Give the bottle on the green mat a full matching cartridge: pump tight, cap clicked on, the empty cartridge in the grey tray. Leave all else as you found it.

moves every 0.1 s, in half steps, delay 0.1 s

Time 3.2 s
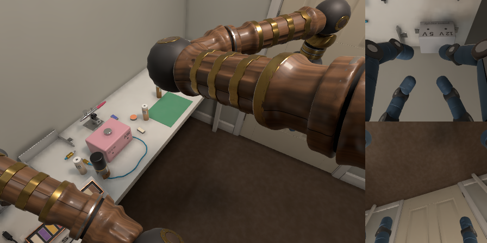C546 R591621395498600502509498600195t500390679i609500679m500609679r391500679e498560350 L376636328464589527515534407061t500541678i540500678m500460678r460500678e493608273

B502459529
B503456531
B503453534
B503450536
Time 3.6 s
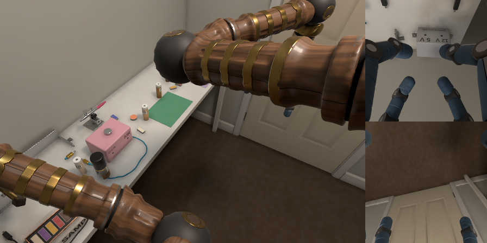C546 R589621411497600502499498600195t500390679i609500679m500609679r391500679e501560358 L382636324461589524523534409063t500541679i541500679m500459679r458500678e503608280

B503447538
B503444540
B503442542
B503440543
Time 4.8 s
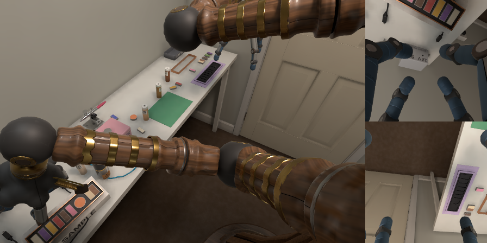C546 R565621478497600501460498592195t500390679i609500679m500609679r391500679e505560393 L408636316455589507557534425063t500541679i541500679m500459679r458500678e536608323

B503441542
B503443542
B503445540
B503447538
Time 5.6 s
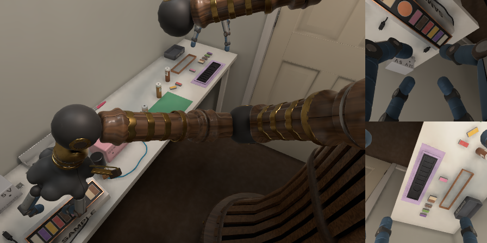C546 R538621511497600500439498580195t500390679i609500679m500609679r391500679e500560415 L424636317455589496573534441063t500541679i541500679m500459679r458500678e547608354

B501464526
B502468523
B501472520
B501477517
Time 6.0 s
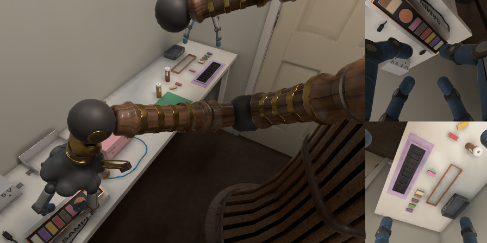C546 R528621520497600500434498575195t500390679i609500679m500609679r391500679e497560421 L430636318455589492578534447063t500541679i541500679m500459679r458500678e550608365

B501481514
B501486510
B500490507
hold
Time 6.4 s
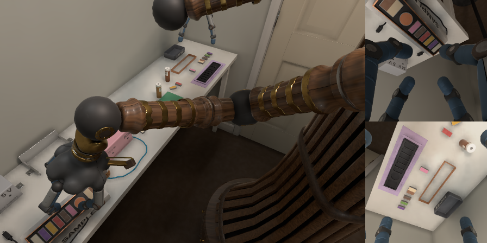C546 R522621525497600500431498572195t500390679i609500679m500609679r391500679e495560425 L432636318456589490580534450063t500541679i541500679m500459679r458500678e550608371

hold
hold
hold
hold
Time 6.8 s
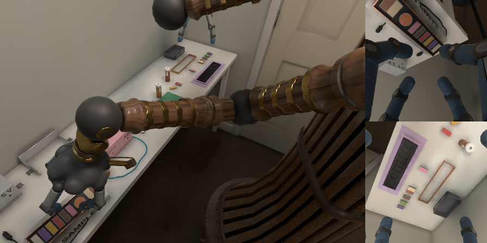C546 R522621525497600500430498572195t500390679i609500679m500609679r391500679e495560426 L433636318456589490580534450063t500541679i541500679m500459679r458500678e550608372

hold
hold
hold
hold
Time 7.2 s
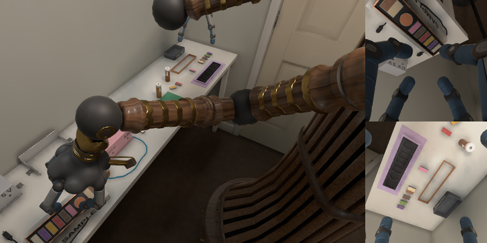C546 R522621525497600500430498572195t500390679i609500679m500609679r391500679e495560426 L433636319456589490580534450063t500541679i541500679m500459679r458500678e551608372

hold
Le499512484
Le503530462
Le502538448
Le502538442
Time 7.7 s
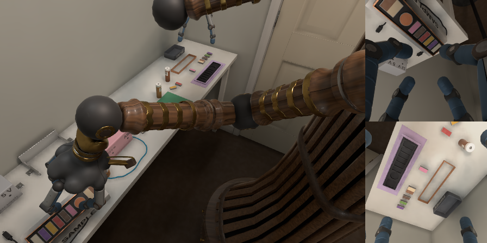C546 R522621525497600500430498572195t500390679i609500679m500609679r391500679e495560426 L433636319456589490580534450063t500541679i541500679m500459679r458500678e551611368

Le500536442
Le500532444
Le498528446
Le498524448
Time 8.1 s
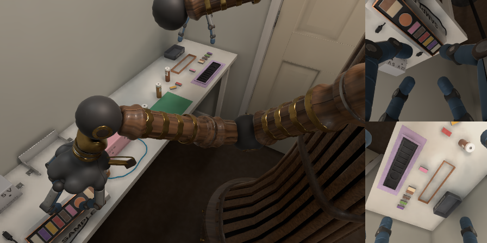C546 R522621525497600500430498572195t500390679i609500679m500609679r391500679e495560426 L433636318456589490580534450063t500541679i541500679m500459679r458500678e552620355

Le498522450
Le496518452
Le495516456
Le495514460
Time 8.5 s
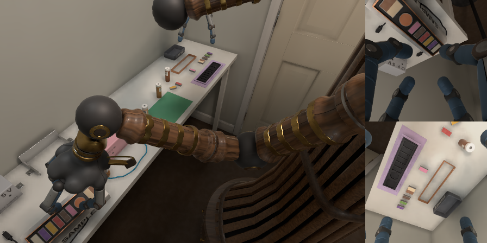C546 R522621525497600500430498572195t500390679i609500679m500609679r391500679e495560426 L433636318456589490580534450063t500541679i541500679m500459679r458500678e553625343

Le495510462
Le495508462
Le495508465
Le494508467
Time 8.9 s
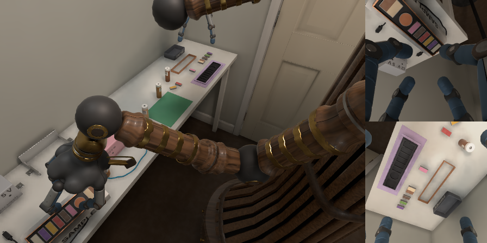C546 R522621525497600500430498572195t500390679i609500679m500609679r391500679e495560426 L433636318456589490580534450063t500541679i541500679m500459679r458500678e552628334

Le494504473
hold
hold
hold
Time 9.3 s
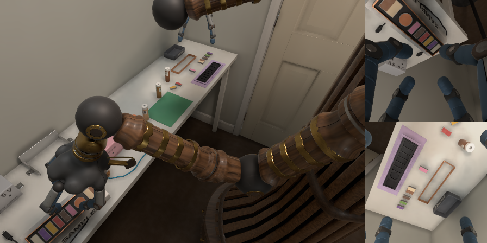C546 R522621525497600500430498572195t500390679i609500679m500609679r391500679e495560426 L433636318456589490580534450063t500541679i541500679m500459679r458500678e552629329

R492502479500494500500t500505500i495500500m500495500r505500500 L510498503506504502500
R479506456500488500500t500511500i489500500m500489500r511500500 L518498505514508507500
R471508440502482500500t500511500i489500500m500489500r511500500 L528500506521510510500
R467508433502480500500t500509500i489500500m500489500r511500500e512516425 L533500509527514512500
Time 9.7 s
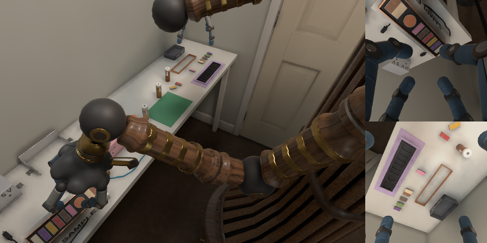C546 R520622522497600500428498569192t500394679i606500679m500606679r394500679e495561421 L434636320454589494578537450063t500541679i541500679m500459679r458500678e555631326

R465510431500480500500t500506500i489500500m500489500r511500500e516518425 L535500511529516514500
R463512431498478500500t500505500i489500500m500489500r511500500 L537500515529516514500
R463514433498478500500t500506500i489500500m500489500r511500500 L537500515529518512500
R463514433500478500500t500507500i489500500m500489500r511500500 L537500515531518512500
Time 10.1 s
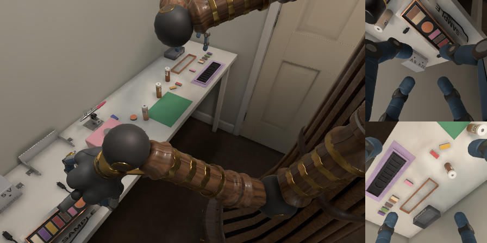C546 R511624505497600500417497556163t500407679i589500679m500589679r411500679e499564403 L441636323446582518568556451063t500541679i541500679m500459679r458500678e567635314

R463512433500480500500t500508500i489500500m500489500r511500500e526512428 L537500515531516514500
R465510431500480500500t500508500i489500500m500489500r511500500 L537500513531516514500
R465512433500478500500t500509500i489500500m500489500r511500500 L537500513531518514500
R463512433500478500500t500509500i489500500m500489500r511500500 L537500515531518514500
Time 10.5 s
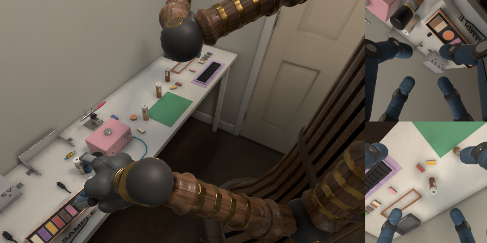C546 R503627490497600500409498541140t500416679i576500679m500576679r424500679e504566387 L449636328442570542556572458063t500541679i541500679m500459679r458500678e581637299

R463512433498478500500t500509500i488500500m500488500r512500500e531506442 L537502517531518514500
R463512433498480500500t500509500i488500500m500488500r512500500e532508446 L537502517531518514500
R465514435500480500500t500510500i488500500m500488500r512500500e534506444 L537502517531516514500
R465514435500478500500t500511500i487500500m500487500r513500500e534504450 L537502517531516514500
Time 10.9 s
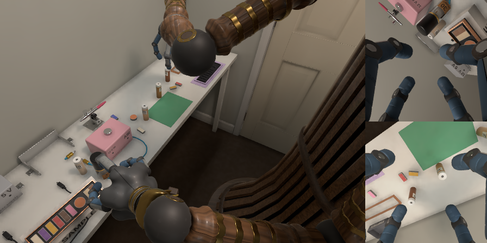C546 R494630475498600500403498526114t500428679i562500679m500562679r438500679e511567373 L457636332443552564543585469063t500541679i541500679m500459679r458500678e595635287

R465512435500478500500t500512500i487500500m500487500r513500500e532502454 L537502517529518514500
R463512435500480500500t500512500i487500500m500487500r513500500e531502456 L535504517529516514500
R463512435498480500500t500513500i494500500m500494500r506500500e531504460 L535504519531516512500
R465512435498478500500t500513499i495500499m500495499r505500499 L535502521531518512500
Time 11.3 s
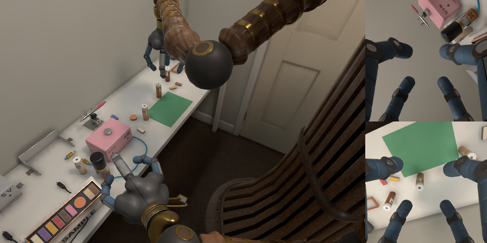C546 R487633462498600500401498511088t500441679i549500679m500549679r451500679e519568362 L464635336447532578532593483063t500541679i541500679m500459679r458500678e604633281

R465514435500478502500t500506499 L535502521529516514500
R463512435500478502500t500509497i482500494m500482494r518500494 L535500521529516514500
R465512435500480500500t500502500i499500500m500499500r501500500e528504474 L537500519529516514500
R465512435500480500500t500503501e528506476 L535502521529518514500
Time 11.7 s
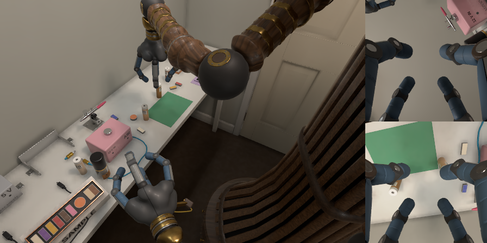C546 R477637445499600500400499492064t500455678i539500678m500539678r461500678e526568353 L472635340456505590520598505063t500541679i541500679m500459679r458500678e608633280

R465512435500478500500t500501502e526504478 L535502521529518512500
R463512435498478500500t500512495i483500493m500483493r517500493e521502482 L534500523529516512500
R463512435498480502500t500501500i501500500m500501500r499500500 L535502521527516514500
R465512435500480502500 L534502523527518514500
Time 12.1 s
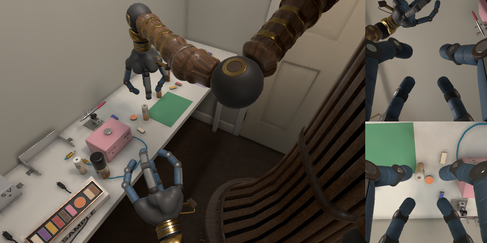C546 R468640430500600500403500476056t500461678i537500677m500537677r463500677e532569348 L480635344468480593512596525063t500541679i541500679m500459679r458500678e606633283

R465510435500480500500i510500504m500510504r490500504 L532500523529518514500
R465510435500480500500e513502489 L532502523529516514500
R465510435500480502500e513506493 L532502523527516512500
R465510435500480502500e508502495 L531500520525516512500
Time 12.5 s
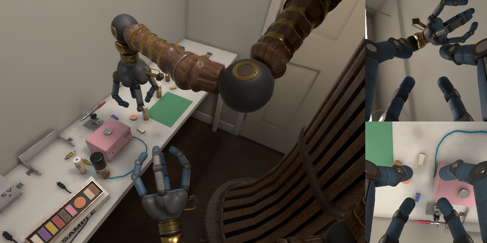C546 R460642417500600500407500463062t500459679i540500679m500540679r460500679e536568344 L487635348481460590507590542063t500541679i541500679m500459679r458500678e600635288

R463508433498482500500e504496494 L525498518519512510500
R465508433498484500500e500496498 L517500511514508507500
R465508435500484502500 L510500507505502508500
R465508435500482502500 L506498504499496510500
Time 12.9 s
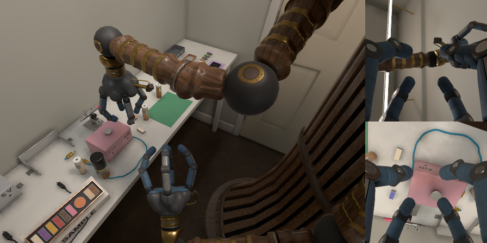C546 R452645401500600500413500450062t500459679i541500679m500541679r459500679e538568343 L493635351492444582505582557063t500541679i541500679m500459679r458500678e595636292

R465506435498482500500 L504498502499496508500
R465506435498484500500
R463508435500484502500e491502507
R463506433500484502500
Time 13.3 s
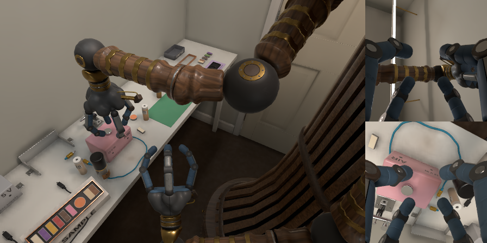C546 R442647384501600500422501438062t500459679i541500679m500541679r459500679e537566343 L494635352494442581499581558063t500541679i541500679m500459679r458500678e594636292

R465506433498484502500
R467506437498484502500
R472506450500486502500
R479502462500490502500
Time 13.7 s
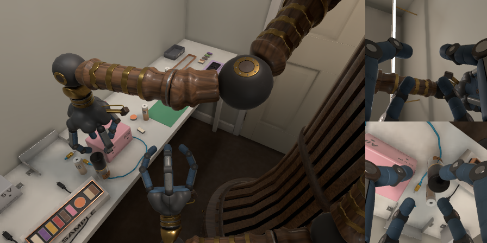C546 R434649369501600500430501428062t500459679i541500679m500541679r459500679e534565345 L493635352495442581499581558063t500541679i541500679m500459679r458500678e594636292

R491500481
R500498496498498502500
hold
hold
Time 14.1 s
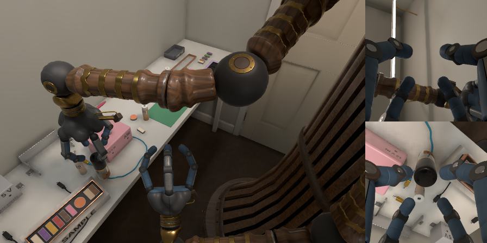C546 R430650364500600501434501425062t500459679i541500679m500541679r459500679e532564346 L493635352495442581499581558063t500541679i541500679m500459679r458500678e594636292

hold
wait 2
R500500506 L502498504
L502498506
hold
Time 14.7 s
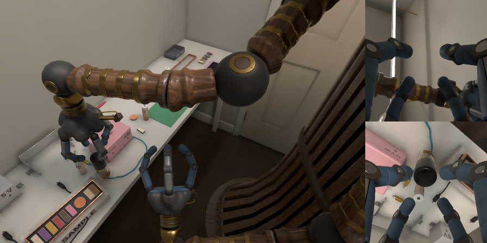C546 R430650364500600500434500425062t500459679i541500679m500541679r459500679e532564346 L493635352495442581499581558063t500541679i541500679m500459679r458500678e594636292

hold
hold
R504518500
R504538502
R504550504
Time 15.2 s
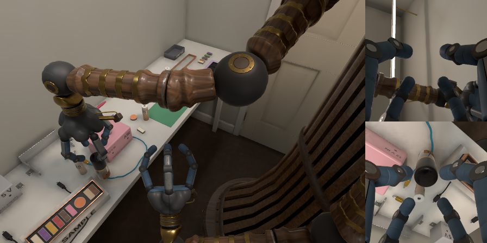C546 R430650364500600500434500425062t500459679i541500679m500541679r459500679e532565346 L493635352495442581499581558063t500541679i541500679m500459679r458500678e594636292

R506552502
R506546500
R504534500
R504518502
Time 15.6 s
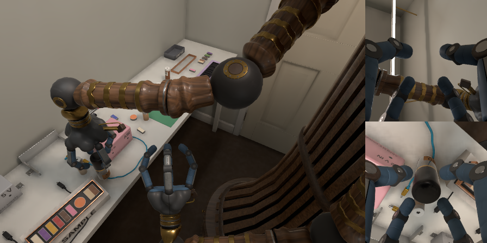C546 R431663364500600500434500425062t500459679i541500679m500541679r459500679e532570349 L493635352495442581499581558063t500541679i541500679m500459679r458500678e594636292

hold
R502498502
hold
Rt500503500i497500500m500497500r503500500
Rt500505500i495500500m500495500r505500500
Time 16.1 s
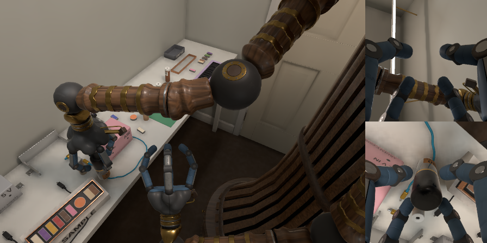C546 R431665365500600500434500425062t500459679i541500679m500541679r459500679e532571350 L493635352495442581499581558063t500541679i541500679m500459679r458500678e594636292

Rt500505500i495500500m500495500r505500500
Rt500505500i494500500m500494500r506500500
Rt500505500i494500500m500494500r506500500
Rt500505500i494500500m500494500r506500500
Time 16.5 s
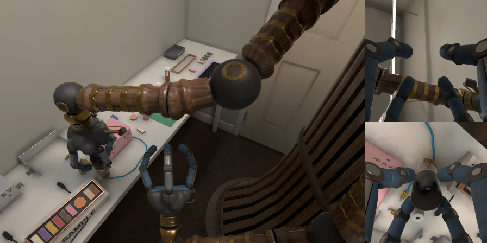C546 R431665365500600500434500425051t500464679i536500679m500536679r464500679e532571350 L493635352495442581499581558063t500541679i541500679m500459679r458500678e594636292

Rt500505500i494500500m500494500r506500500
Rt500505500i494500500m500499500r503500500
Rt500501500i498500499m500497499r503500499
Rt500511494i482500491m500481491r518500491
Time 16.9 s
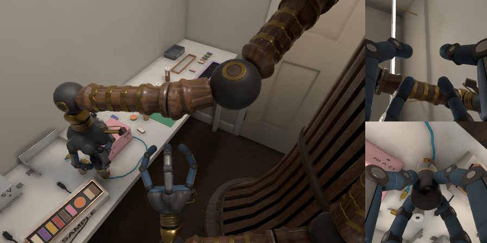C546 R431665365500600500434500425042t500470680i531500680m500532680r469500680e532571350 L493635352495442581499581558063t500541679i541500679m500459679r458500678e594636292

Rt500521487i468500480m500466480r533500480
Rt500528482i458500471m500457471r543500471
R502494500t500527484i459500473r541500473
R502478500m500459473e496498502
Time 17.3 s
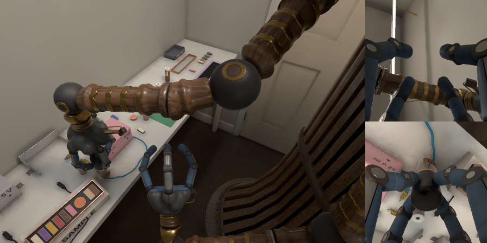C546 R431666365500600500434500425038t500472678i529500678m500530679r470500678e532571350 L493635352495442581499581558063t500541679i541500679m500459679r458500678e594636292

R502456502e498490496
R504432502
R504410502
R506398504498500498500
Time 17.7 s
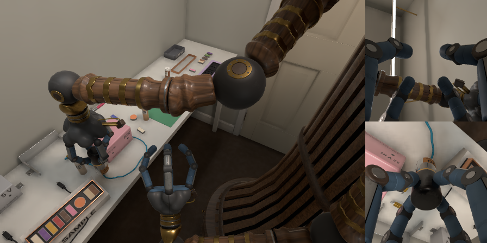C546 R431654365500600500434500425038t500472678i529500678m500530679r471500678e533568347 L493635352495442581499581558063t500541679i541500679m500459679r458500678e594636292

R511394509494500498500
R528400522488502497500e502456480
R545412536478502496500e501464484
R560434549470502496500e497464490
